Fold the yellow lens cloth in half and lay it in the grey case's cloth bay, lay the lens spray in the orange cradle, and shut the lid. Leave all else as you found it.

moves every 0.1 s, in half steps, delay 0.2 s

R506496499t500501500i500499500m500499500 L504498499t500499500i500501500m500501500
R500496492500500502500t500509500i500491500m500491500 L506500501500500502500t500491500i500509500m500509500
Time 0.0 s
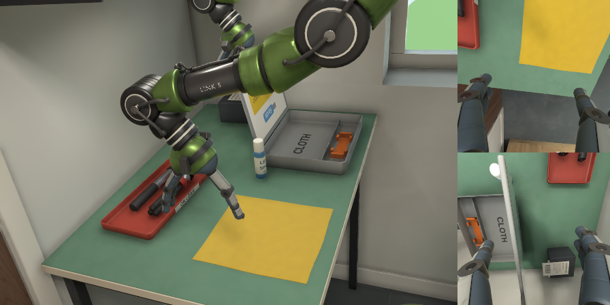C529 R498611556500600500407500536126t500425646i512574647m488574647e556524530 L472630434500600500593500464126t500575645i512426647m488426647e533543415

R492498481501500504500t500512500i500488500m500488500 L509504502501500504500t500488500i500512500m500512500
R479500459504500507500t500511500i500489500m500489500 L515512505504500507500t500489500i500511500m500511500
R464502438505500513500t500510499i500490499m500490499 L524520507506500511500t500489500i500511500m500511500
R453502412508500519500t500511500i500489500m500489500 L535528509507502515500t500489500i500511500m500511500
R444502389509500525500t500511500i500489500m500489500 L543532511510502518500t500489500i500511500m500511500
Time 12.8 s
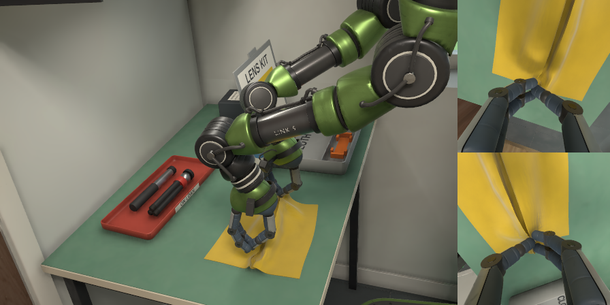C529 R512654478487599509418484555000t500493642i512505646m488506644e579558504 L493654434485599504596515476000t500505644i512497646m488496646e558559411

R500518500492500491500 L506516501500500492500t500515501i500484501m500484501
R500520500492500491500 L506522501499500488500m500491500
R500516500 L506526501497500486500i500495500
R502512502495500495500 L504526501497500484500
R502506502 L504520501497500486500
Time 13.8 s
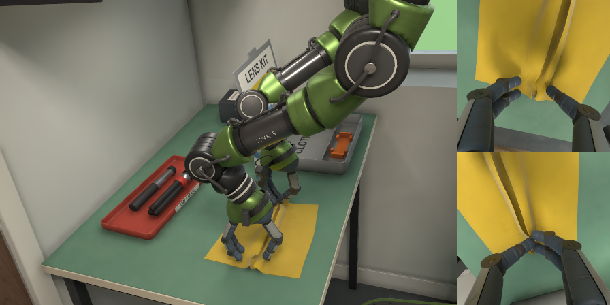C529 R512659478493600503417493556000t500493642i512505646m488506644e572556503 L494661435498600502597503476039t500529646i512472647m488472647e546556415

hold
L502504500498500498500
L500512500497500497500
L500518500497500497500
L500518502
L502516502
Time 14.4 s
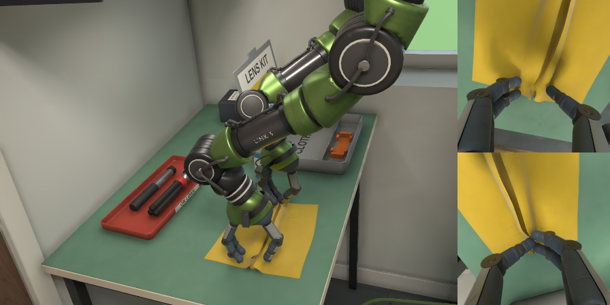C529 R512659478493600503417493556000t500493642i512505646m488506644e572556503 L494662435499600501597501476039t500529646i512472647m488472647e544555415

L502514502
L504514499500500500500
R500500500 L504510499
Lm500498501
L504508499i500498501
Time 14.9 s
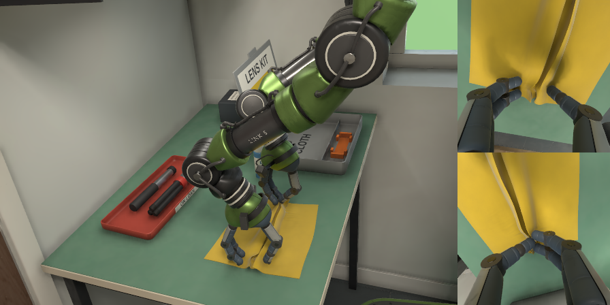C529 R512659478493600503417493556000t500493642i512505646m488506644e572556503 L494663435500600500597500476039t500530645i512473646m488473646e539553417

hold
Lm500497501
hold
hold
Lt500493500i500504501m500503501
Lt500490500i500504500
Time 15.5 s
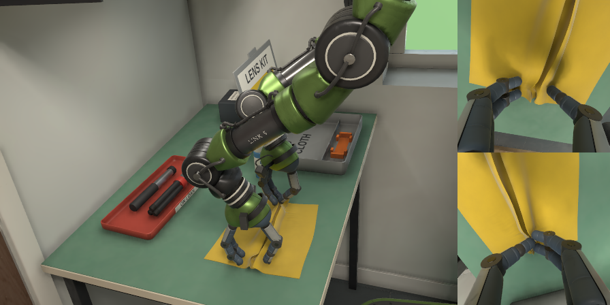C529 R512659478493600503417493556000t500493642i512505646m488506644e572556503 L494663435500600500597500476039t500529646i512473647m488473646e539553417

Lt500498500i500505500m500504500
Lt500500499i500506500m500505500
Lm500501500
Li500505500
Lt500499500i500505500
Lt500497500i500503500m500502500
Lt500487497i500510497m500509498
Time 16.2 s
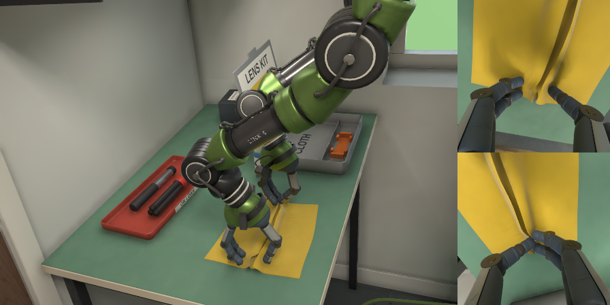C529 R512659478493600503417493556000t500493642i512505646m488506644e572556503 L493663435500600500597500476039t500532645i512476647m488475646e539553417

Lt500478493i500517494m500516495
Lt500475491i500520493m500519494
Lt500481493i500517494m500518494
Li500511497m500514496
Lt500494499i500507499m500509498
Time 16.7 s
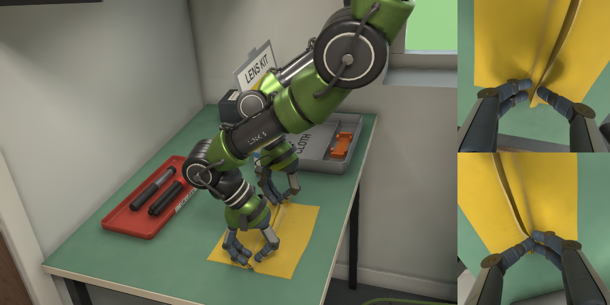C529 R512659478493600503417493556000t500493642i512505646m488506644e572556503 L493664435500600500597500476003t500510639i512492641m488488642e539553417

Lt500497501i500505500m500505500
Lt500500502i500503501m500502501
Lt500503503i500501501m500500501
L504500499t500502502m500501501
L504496499t500500501i500502500m500502500
L504492499t500498500i500503500m500503500
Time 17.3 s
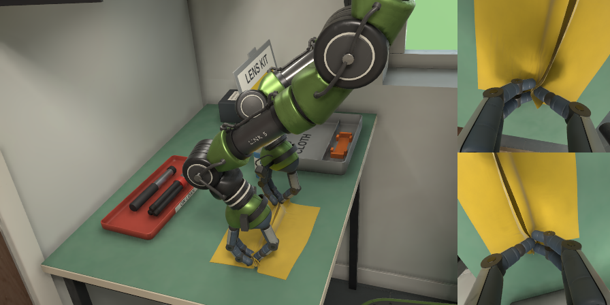C529 R512659478493600503417493556000t500493642i512505646m488506644e572556503 L494664435500600500597500476000t500509640i512495643m488493643e539553417

L504490499
L502490500t500497500i500504500m500503500
L502492502i500504499m500504499
L502494502t500496499
L502488502501500504500t500495498i500505498m500505499
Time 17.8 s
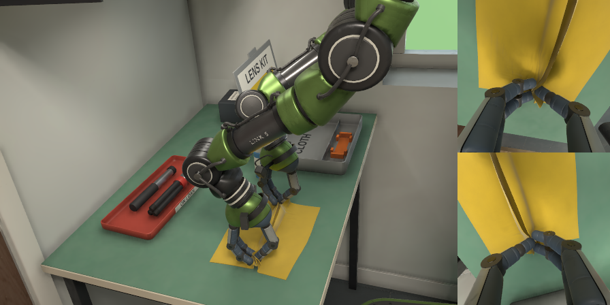C529 R512659478493600503417493556000t500493642i512505646m488506644e572556503 L494663435500600500597500476000t500510642i512496644m488494644e541554417

L504480499502500510500
L504468499503500516500
L506460499505500522500
L506460499505500522500i500505498
L506464499504500520500
